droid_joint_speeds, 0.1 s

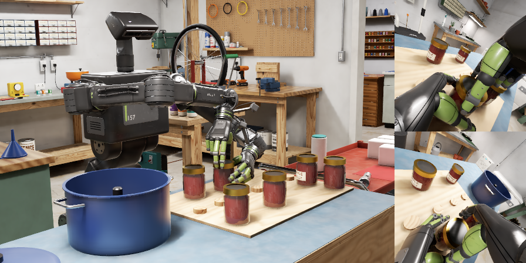R joints 96 -14 -100 77 82 -113 152, 426 78 988, 1 0 -100, 43 -90 0, 90, tips 15 -6 125, 24 99 126, 6 100 126, -10 40 66, -21 39 60. L joints 28 50 -44 103 111 -40 11, 426 82 934, -34 -84 -43, -93 38 1, 95, tips 15 9 124, 23 -102 126, 6 -102 126, -10 -41 66, -21 -39 60. Torso joints 444. Base. Camera 1516 -1179 1383, -68 71 -17, 72 69 -3

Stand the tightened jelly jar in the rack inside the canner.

[-0.01, 0.00, -0.01, -0.02, -0.01, 0.01, -0.02, 0.28, 0.000, 0.000, 0.000, 0.000, -0.015, 0.001, 0.000, -0.014, 0.000, 0.000, 0.000, 0.000, 0.000, 0.000, 0.000, 0.02, 0.05, 0.12, -0.10, 0.16, -0.16, -0.11, 0.00, 0.000, 0.000, 0.000, 0.000, 0.000, 0.000, 0.000, 0.000, 0.000, 0.000, 0.000, 0.000, 0.000, 0.000, 0.000, 0.000, 0.000, 0.000, 0.00]
